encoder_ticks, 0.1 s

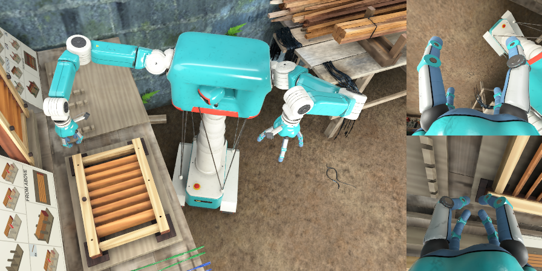R joints 38 101 -40 93 102 -85 12, 384 -576 131, -1 0 -100, 100 -9 -1, 25, tips 0 -19 123, 20 0 123, 0 19 123, -19 0 123. L joints 101 64 -56 99 -66 113 -25, 415 236 343, 0 0 -100, 0 -100 0, 126, tips 0 73 123, 73 0 123, 0 -73 123, -73 0 123. Torso joints 386. Base. Camera 1090 -19 1253, -59 -2 -81, -11 99 6
2485,3194,1596,3112,3208,1082,2189,25,0,-19,123,20,0,123,0,19,123,-19,0,123,3196,2779,1412,3179,1299,3334,1758,126,0,73,123,73,0,123,0,-73,123,-73,0,123,386,0,0,2048

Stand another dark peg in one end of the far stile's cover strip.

2481,3198,1596,3114,3212,1088,2186,25,0,-20,123,20,0,123,0,19,123,-20,0,123,3196,2778,1411,3179,1298,3333,1759,126,0,73,123,73,0,123,0,-73,123,-73,0,123,386,-26,4,2004
